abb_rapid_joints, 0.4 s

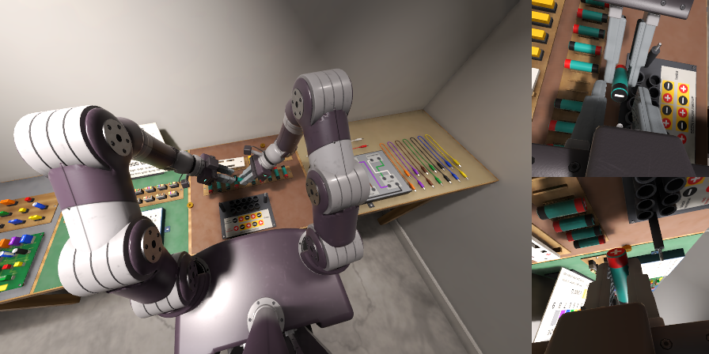R joints -4 30 9 123 76 46 25, 381 -8 131, -1 71 -71, -100 -1 1, 17. L joints 1 13 26 113 65 51 -144, 381 39 172, 1 -71 -70, -100 -1 0, 29. Torso joints 728. Base. Camera 9 -15 738, 51 -11 -85, -22 -98 0
T_ROB_R: MoveAbsJ [-4.2,30.4,9.2,122.9,76.3,46.5,24.8], vmax, fine, tool0;
T_ROB_R: g_MoveTo 17.2;
T_ROB_L: MoveAbsJ [1.4,13.1,26.4,113.3,65.0,51.5,-144.2], vmax, fine, tool0;
T_ROB_L: g_MoveTo 28.9;
Set_torso [727.5];
Set_base [0.0,0.0,0.0];

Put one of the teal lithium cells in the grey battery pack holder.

T_ROB_R: g_MoveTo 13.3;
T_ROB_L: MoveAbsJ [0.7,14.2,27.8,112.9,67.1,50.4,-146.4], vmax, fine, tool0;
Set_base [-0.1,-0.2,0.0];
